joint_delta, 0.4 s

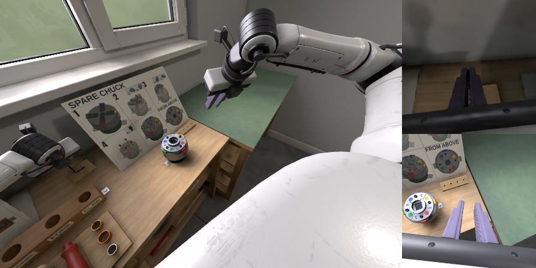R joints 111 73 -91 131 -103 87 67, 457 -313 232, 53 -9 -84, -17 -99 0, 22. L joints 70 29 -78 78 -146 76 76, 683 237 42, 59 26 -77, 40 -92 -1, 5. Torso joints 307. Base. Camera 137 -46 498, 58 -40 -71, -56 -83 0

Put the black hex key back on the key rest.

R489503499504489493503500 L479495495484487469507495 T507 B500500500
